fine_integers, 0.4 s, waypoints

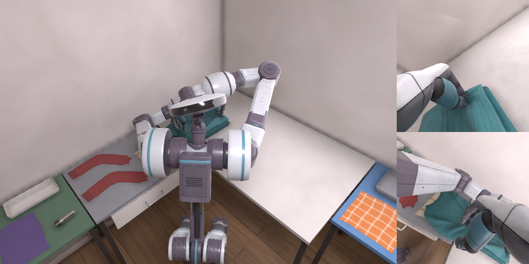R 391 135 262, -14 -16 -98, 66 72 -21, 40, tips 22 27 153, 30 88 155, 6 88 154. L 779 -81 67, 4 -2 -100, -74 68 -4, 0, tips 15 -48 154, 26 -61 154, 6 -66 156. Base. Camera -788 -133 1292, 74 10 -66, 9 -99 -5
39090,13542,26209,-11005,-28513,3028,4026,2160,2734,15299,2990,8777,15477,564,8823,15444,77916,-8136,6735,-12511,28518,-517,0,1508,-4815,15408,2606,-6088,15403,590,-6601,15614,0,0,0

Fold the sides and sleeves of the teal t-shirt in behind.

39090,13536,26209,-11005,-28514,3029,4056,2163,2744,15300,2990,8865,15494,567,8761,15436,77759,-8297,6435,-12637,28472,-514,0,2407,-7816,14307,2905,-4689,14803,690,-5600,15014,5,-1,0
